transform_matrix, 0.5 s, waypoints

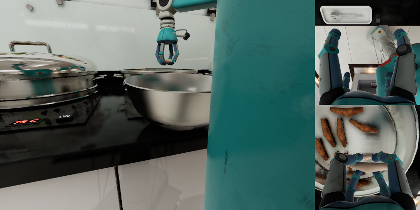R 375 -599 999, 0 -1 -100, 1 100 -1, 29, tips 0 -22 122, 21 0 122, 0 20 122, -21 0 121. L 419 -1 1174, 0 0 -100, 0 -100 0, 126, tips 0 73 123, 73 0 123, 0 -73 123, -73 0 123. Camera 124 -81 992, 47 -82 -31, -87 -50 0
right matrix: -1.000 0.008 0.003 0.375 0.008 1.000 -0.007 -0.599 -0.003 -0.007 -1.000 0.999; gripper: 0.029; thumb: 0.000 -0.022 0.122; index: 0.021 0.000 0.122; middle: 0.000 0.020 0.122; ring: -0.021 0.000 0.121
left matrix: 1.000 0.000 -0.002 0.419 0.000 -1.000 0.000 -0.001 -0.002 0.000 -1.000 1.174; gripper: 0.126; thumb: 0.000 0.073 0.123; index: 0.073 0.000 0.123; middle: 0.000 -0.073 0.123; ring: -0.073 0.000 0.123

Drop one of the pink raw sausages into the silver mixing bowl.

right matrix: -0.997 0.011 -0.078 0.339 0.007 0.999 0.049 -0.532 0.078 0.048 -0.996 1.019; gripper: 0.014; thumb: 0.000 -0.018 0.120; index: 0.017 -0.002 0.120; middle: -0.002 0.017 0.121; ring: -0.014 -0.002 0.119
left matrix: 1.000 0.000 -0.001 0.419 0.000 -1.000 0.000 -0.001 -0.001 0.000 -1.000 1.174
